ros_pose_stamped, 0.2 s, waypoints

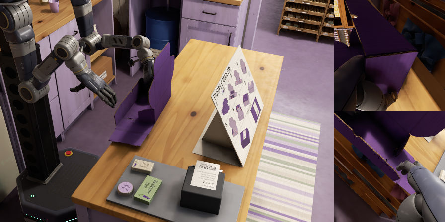R 364 -195 1012, -22 2 -97, 95 21 -21, 96, tips 15 -36 106, 21 130 107, 4 130 108, -13 131 104, -30 124 85. L 548 85 926, 72 7 -69, -1 100 9, 4, tips 15 -39 123, 21 -59 124, 4 -57 126, -12 -56 121, -27 -57 109. Base. Camera 983 -1215 1810, -24 77 -59, 94 33 4
right_pose: {position: {x: 0.3639, y: -0.1950, z: 1.0120}, orientation: {x: -0.625, y: -0.772, z: 0.062, w: 0.094}}
right_gripper: {position: 0.0960}
right_thumb: {thumb_x: 0.0150, thumb_y: -0.0364, thumb_z: 0.1059}
right_index: {index_x: 0.0214, index_y: 0.1296, index_z: 0.1071}
right_middle: {middle_x: 0.0042, middle_y: 0.1300, middle_z: 0.1081}
right_ring: {ring_x: -0.0128, ring_y: 0.1310, ring_z: 0.1044}
right_little: {little_x: -0.0303, little_y: 0.1239, little_z: 0.0849}
left_pose: {position: {x: 0.5483, y: 0.0852, z: 0.9258}, orientation: {x: 0.013, y: 0.918, z: 0.044, w: 0.394}}
left_gripper: {position: 0.0037}
left_thumb: {thumb_x: 0.0155, thumb_y: -0.0394, thumb_z: 0.1234}
left_index: {index_x: 0.0205, index_y: -0.0588, index_z: 0.1238}
left_middle: {middle_x: 0.0035, middle_y: -0.0574, middle_z: 0.1257}
left_ring: {ring_x: -0.0125, ring_y: -0.0562, ring_z: 0.1210}
left_little: {little_x: -0.0274, little_y: -0.0573, little_z: 0.1092}
base: {forward: 0.0000, left: 0.0000, turn_left: 0.000}

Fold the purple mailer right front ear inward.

right_pose: {position: {x: 0.3579, y: -0.1980, z: 1.0118}, orientation: {x: -0.618, y: -0.778, z: 0.066, w: 0.098}}
right_thumb: {thumb_x: 0.0151, thumb_y: -0.0365, thumb_z: 0.1058}
right_index: {index_x: 0.0213, index_y: 0.1291, index_z: 0.1076}
right_middle: {middle_x: 0.0043, middle_y: 0.1297, middle_z: 0.1081}
right_ring: {ring_x: -0.0127, ring_y: 0.1305, ring_z: 0.1048}
right_little: {little_x: -0.0307, little_y: 0.1248, little_z: 0.0836}
left_pose: {position: {x: 0.5460, y: 0.0849, z: 0.9253}, orientation: {x: 0.013, y: 0.918, z: 0.043, w: 0.394}}
left_gripper: {position: 0.0000}
left_thumb: {thumb_x: 0.0184, thumb_y: -0.0646, thumb_z: 0.1106}
left_index: {index_x: 0.0203, index_y: -0.0480, index_z: 0.1198}
left_middle: {middle_x: 0.0045, middle_y: -0.0470, middle_z: 0.1211}
left_ring: {ring_x: -0.0119, ring_y: -0.0540, ring_z: 0.1201}
left_little: {little_x: -0.0275, little_y: -0.0573, little_z: 0.1092}
